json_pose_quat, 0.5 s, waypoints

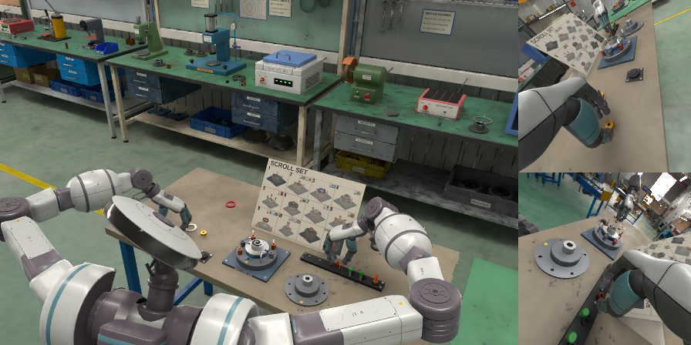R 708 -385 57, 0 0 -100, 12 99 0, 21, tips 21 38 153, 34 79 154, 9 79 155. L 722 274 44, 0 0 -100, -35 94 0, 31, tips 21 -32 153, 34 -83 154, 9 -84 155. Base. Camera -525 -457 1104, 83 25 -50, 29 -96 0
{"right": {"position": [0.708, -0.385, 0.057], "rotation": [0.001, -0.059, -0.998, -0.001], "gripper": 0.021, "thumb": [0.021, 0.038, 0.153], "index": [0.034, 0.079, 0.154], "middle": [0.009, 0.079, 0.155]}, "left": {"position": [0.722, 0.274, 0.044], "rotation": [0.002, -0.176, 0.984, -0.002], "gripper": 0.031, "thumb": [0.021, -0.032, 0.153], "index": [0.034, -0.083, 0.154], "middle": [0.009, -0.084, 0.155]}, "base": [0.000, 0.000, 0.000]}

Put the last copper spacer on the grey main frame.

{"right": {"position": [0.708, -0.385, 0.044], "rotation": [0.002, -0.059, -0.998, 0.000], "index": [0.034, 0.079, 0.155], "middle": [0.009, 0.080, 0.155]}, "left": {"thumb": [0.021, -0.033, 0.153], "index": [0.034, -0.084, 0.154], "middle": [0.009, -0.083, 0.154]}}
